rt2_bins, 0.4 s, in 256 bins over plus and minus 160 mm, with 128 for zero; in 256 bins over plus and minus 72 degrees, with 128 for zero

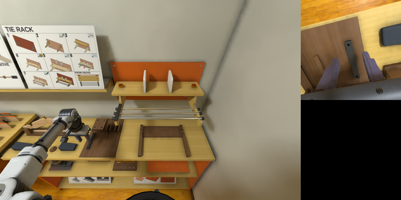R 667 410 76, 0 0 -100, 1 100 0, 45. Base. Head 0 39. Camera 256 0 731, 78 0 -63, 0 -100 0

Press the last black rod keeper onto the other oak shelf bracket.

0 141 127 117 128 128 128 181 128 128 128 128 128
